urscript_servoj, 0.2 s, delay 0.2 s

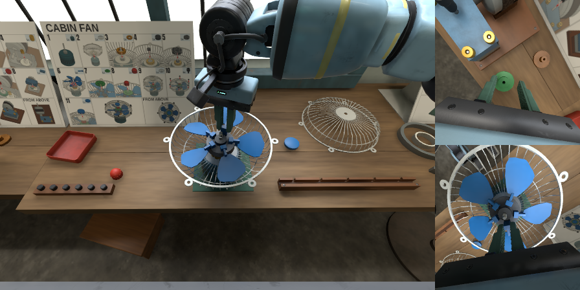R joints 131 13 -97 86 -79 86 -87, 519 -17 931, 0 -1 -100, 36 93 -1, 13. L joints 109 81 -86 72 82 -71 -143, 487 686 842, 18 17 -97, 69 -72 0, 44. Torso joints 366. Base. Head 0 52. Camera 204 0 1260, 62 0 -79, 0 -100 0
servoj([2.2843, 0.2280, -1.6999, 1.5016, -1.3769, 1.5062, -1.5178]) # right
rq_move(225) # right
servoj([1.9026, 1.4093, -1.5052, 1.2598, 1.4325, -1.2440, -2.4960]) # left
rq_move(153) # left
set_torso([0.366])
set_base([0.000, 0.000, 0.0000])
set_head([-0.0001, 0.9079])

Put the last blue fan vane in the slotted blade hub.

servoj([2.2699, 0.2280, -1.7079, 1.5045, -1.3900, 1.4931, -1.5152]) # right
rq_move(255) # right
